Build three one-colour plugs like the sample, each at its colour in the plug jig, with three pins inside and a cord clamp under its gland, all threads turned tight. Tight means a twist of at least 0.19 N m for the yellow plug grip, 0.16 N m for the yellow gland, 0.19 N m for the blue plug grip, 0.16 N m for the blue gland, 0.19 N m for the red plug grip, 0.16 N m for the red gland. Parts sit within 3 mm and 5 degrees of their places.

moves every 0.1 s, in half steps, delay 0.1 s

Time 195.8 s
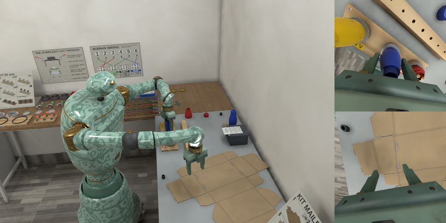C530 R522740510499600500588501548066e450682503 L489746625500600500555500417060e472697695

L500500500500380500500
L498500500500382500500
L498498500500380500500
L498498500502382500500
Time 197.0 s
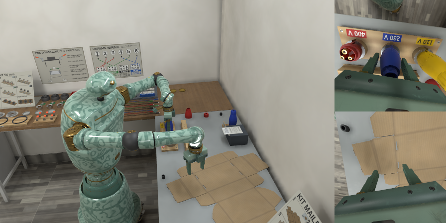C530 R522740510499600500588501548066e450682503 L490746625500600500496500600060e473690695

hold
hold
L498500500500500500460
L498500500500500500460
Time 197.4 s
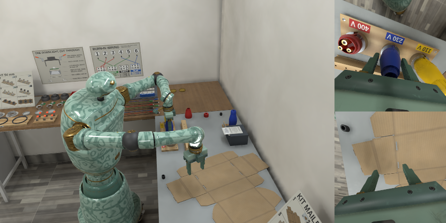C530 R522740510499600500588501548066e450682503 L490746625500600500484500599059e473689695

L498500500500500500460
L498500500500500500490
L498500500500508500490
L498500500500546500490
L498500500500588500500
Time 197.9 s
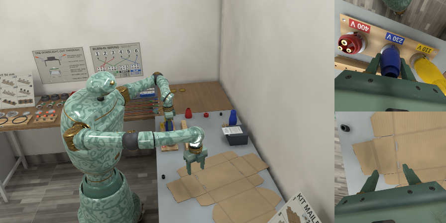C530 R522740510499600500588501548066e450682503 L490746625500600500486500599050e473689695

L498500500500610500500
L498500500500614500500
L498500500498614500500
L498500500498614500500
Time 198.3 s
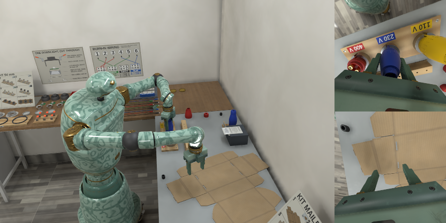C530 R522740510499600500588501548066e450682503 L490746625500600500554500584050e473691695

L498500498500616500500e500506502
L498500498500616500500
L498500498500614502500
L498500498498616502500
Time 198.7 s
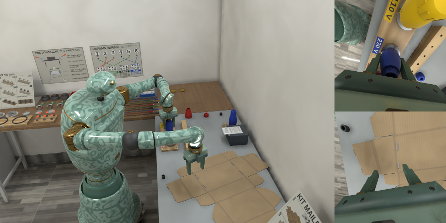C530 R522740510499600500588501548066e450682503 L490746625501600500599499516050e473693695

L498500498498616502500
L496500499498614500500
L496500499498614500500
L496500499498614502500
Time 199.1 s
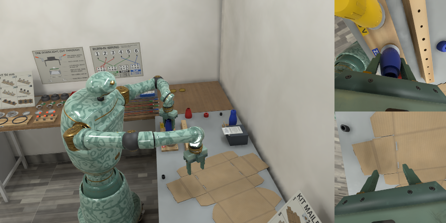C530 R522740510499600500588501548066e450682503 L490746625500600500578500438050e473696695

L496500499500614502500
L496500499498616502500
L496500499498614502500
L496500499498616502500
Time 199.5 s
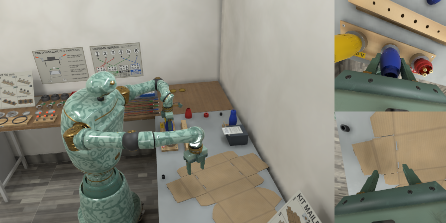C530 R522741510499600500588501548066e450682503 L490746625500600500507500400050e473699695

L496500499500616502500
L496500501500612502500
L496500501498598502500
L496500501498586500500
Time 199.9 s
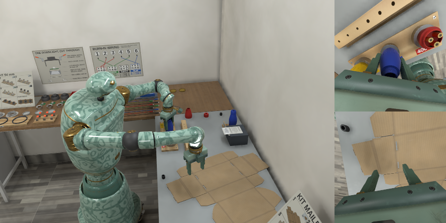C530 R522741510499600500588501548066e450682503 L490747625500600500431501427050e473703694

L496500501500574500500
L498500498500568502490
L498500498500558502490
L498500498500548500490
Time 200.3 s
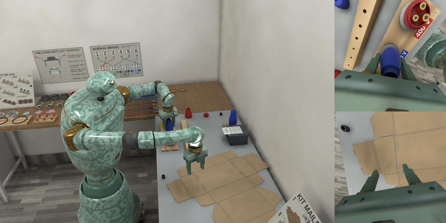C530 R522740510499600500588501548066e450682503 L490747626500600501404501470052e472705694

L496500499498530500500
L498500498498514500490
L498500498500508502490
L498500498500506502490
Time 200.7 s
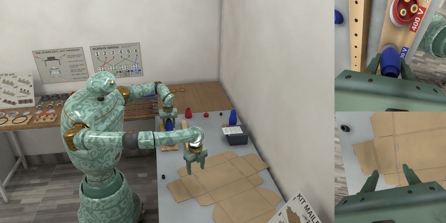C530 R522740510499600500588501548066e450682503 L490747626501600500401501489050e472706694

hold
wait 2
L496500499500506500510
hold
hold
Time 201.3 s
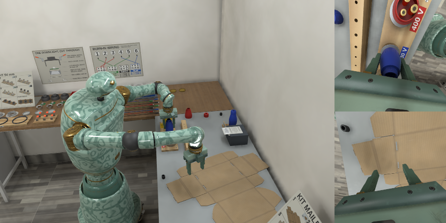C530 R522740510499600500588501548066e450682503 L490747626500600501401500490052e472706694

L500498500
R493494491500506500500 L500486500
R482488472500518500500 L500466500
R470480452500538500500 L498440500
